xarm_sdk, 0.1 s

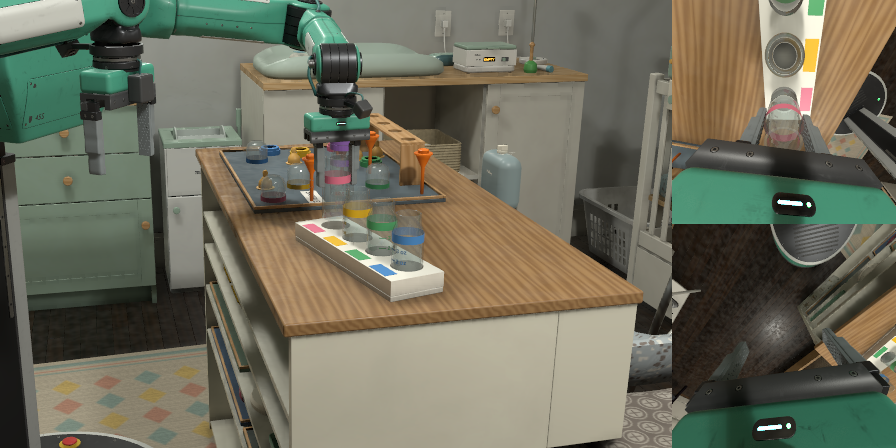R 421 -271 1097, 0 0 -100, 0 100 0, 110. L 559 202 964, 1 1 -100, -78 -63 -1, 51. Base. Camera 1117 -1316 1385, -33 90 -30, 94 35 1
right.set_servo_cartesian([421.1, -271.4, 1096.8, 179.9, -0.1, 180.0])
right.set_gripper_position(850)
left.set_servo_cartesian([559.2, 201.7, 964.3, -179.6, 0.1, -50.8])
left.set_gripper_position(392)
base.move(0.0, 0.0, 0.0)

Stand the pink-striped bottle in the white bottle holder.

right.set_servo_cartesian([420.9, -271.4, 1096.8, 180.0, -0.1, 180.0])
left.set_servo_cartesian([559.1, 201.8, 962.0, -179.6, 0.1, -50.9])
left.set_gripper_position(355)
